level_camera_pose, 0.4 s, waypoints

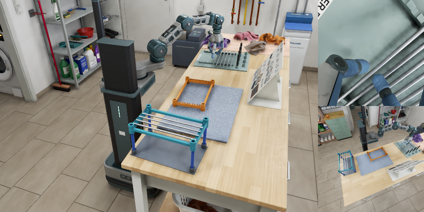R 410 872 2083, 0 100 0, 95 0 -32, 14, tips 0 -17 158, 124 0 138, 0 16 157, -124 0 138. Base. Camera 1812, -2 55 84, 100 4 0
R603718771500600500595500468014t500500500i500500500m500500500r500500500 B500500500

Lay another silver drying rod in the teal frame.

R604724771500600500595500468015m500501500
